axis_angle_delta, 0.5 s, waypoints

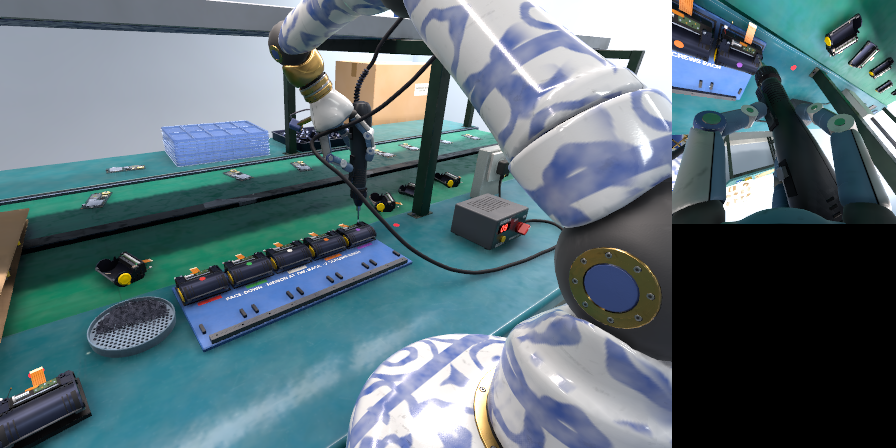R 588 -225 191, -22 -50 -83, 3 -86 51, 36, tips 0 -30 146, 20 12 149, -22 9 149. Base. Camera 41 283 399, 69 -57 -44, -63 -78 3

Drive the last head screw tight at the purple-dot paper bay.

position: 0.0 0.0 -0.3; rotation: -0.52 0.77 0.38 0.1; gripper: 2.1; thumb: 0.0 0.9 -0.2; index: -1.9 -1.1 -1.0; middle: 2.0 -0.8 -1.0
base: 0.0 0.0 0.0
